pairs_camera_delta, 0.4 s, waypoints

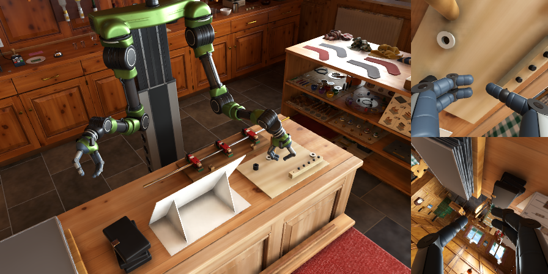R -461 141 1264, 19 91 -35, 64 15 75, 41, tips 0 -30 145, 12 29 147, -12 29 147. L 373 113 1581, 9 83 54, 93 13 -36, 19, tips 0 19 129, 12 -18 131, -12 -18 130. Base. Camera 1967, -6 -81 -58

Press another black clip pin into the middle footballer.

R: position x=+0 y=+0 z=+0 thumb thumb_x=+0 thumb_y=+0 thumb_z=+1 index index_x=+0 index_y=+0 index_z=+1 middle middle_x=+0 middle_y=+0 middle_z=+1 | L: position x=+76 y=+31 z=-25 rotation rx=+2.4 ry=+2.2 rz=+3.7 grip=-1 thumb thumb_x=+0 thumb_y=+0 thumb_z=+0 index index_x=+0 index_y=+0 index_z=+0 middle middle_x=+0 middle_y=+0 middle_z=+0 | base forward=+0 left=+0 turn_left=+0.0
